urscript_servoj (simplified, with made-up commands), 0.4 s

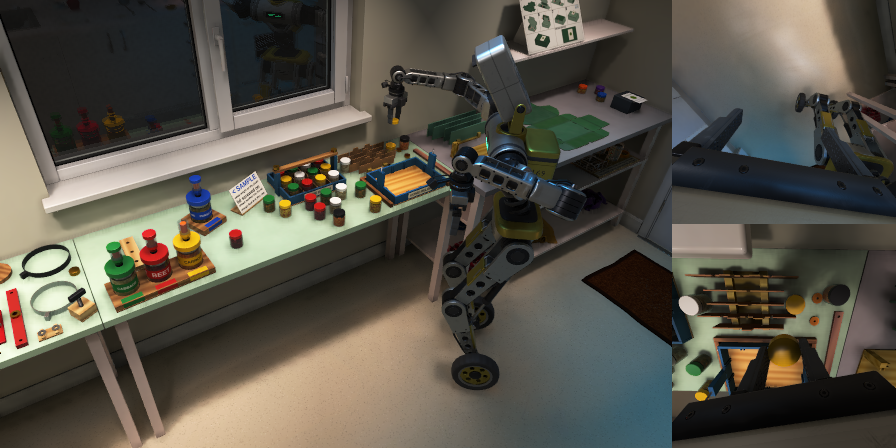R joints 89 66 -80 79 -92 98 -133, 470 -440 218, 0 1 -100, -56 -83 -1, 41. L joints 52 121 -29 126 -59 99 -162, 222 412 334, 0 0 -100, 0 -100 0, 110. Torso joints 411. Base. Camera 368 1722 1307, 13 -78 -62, -98 -17 1
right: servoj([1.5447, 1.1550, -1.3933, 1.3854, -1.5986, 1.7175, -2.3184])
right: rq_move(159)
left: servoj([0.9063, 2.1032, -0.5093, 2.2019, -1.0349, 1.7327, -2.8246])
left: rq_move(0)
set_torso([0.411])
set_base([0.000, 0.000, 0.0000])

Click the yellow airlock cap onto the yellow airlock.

right: servoj([1.5444, 1.1525, -1.3932, 1.3850, -1.5989, 1.7174, -2.3165])
right: rq_move(182)
left: servoj([0.9119, 2.1080, -0.5130, 2.2041, -1.0327, 1.7333, -2.8273])
set_base([0.000, 0.000, 0.1167])
